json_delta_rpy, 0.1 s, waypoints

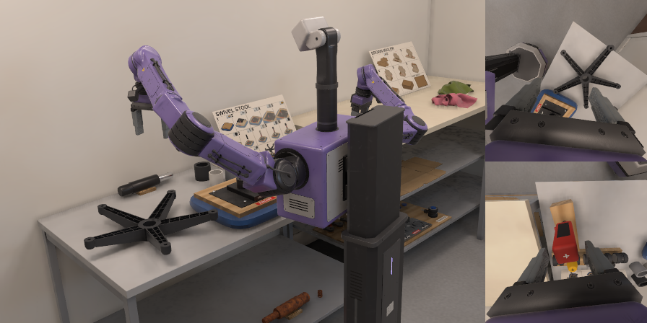R 307 -667 921, 19 0 -98, 1 100 0, 71. L 440 344 1134, 0 0 -100, 98 17 0, 94. Base. Camera -793 1377 1600, 61 -71 -34, -77 -63 -6

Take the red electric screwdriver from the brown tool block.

{"right": {"position": {"x": -0.4, "y": -0.4, "z": -52.0}, "rotation": {"roll": 0.0, "pitch": -0.1, "yaw": 0.0}}, "left": {"position": {"x": 0.1, "y": -0.1, "z": -0.1}, "rotation": {"roll": 0.1, "pitch": 0.0, "yaw": 0.0}}}
